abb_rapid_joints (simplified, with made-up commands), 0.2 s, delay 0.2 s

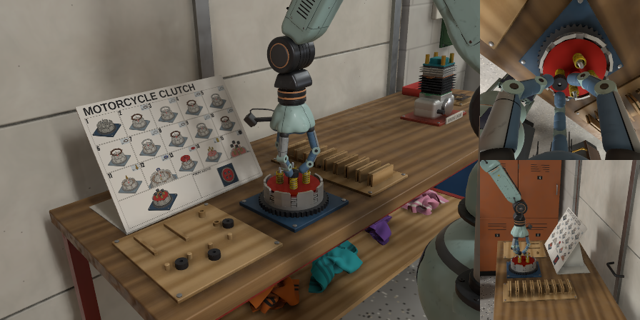R joints -3 22 120 -1 33 77, 411 24 949, 0 0 -100, 29 -96 0, 24, tips 0 -19 146, 19 10 147, -17 10 146. Torso joints 306. Base. Camera -214 694 1334, 72 -59 -37, -65 -75 -6
MoveAbsJ [-3.4,21.7,119.6,-0.9,33.1,77.3], v10, fine, tool0;
g_MoveTo 24.4;
Set_thumb [0.0,-19.5,146.3];
Set_index [18.7,10.2,147.2];
Set_middle [-17.2,9.7,145.9];
Set_torso [305.8];
Set_base [0.0,0.0,0.0];

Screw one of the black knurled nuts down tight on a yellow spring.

MoveAbsJ [-3.6,21.8,119.5,-1.4,33.4,22.6], v10, fine, tool0;
g_MoveTo 26.0;
Set_thumb [0.0,-20.3,146.3];
Set_index [18.4,10.8,146.2];
Set_middle [-18.2,10.8,146.9];
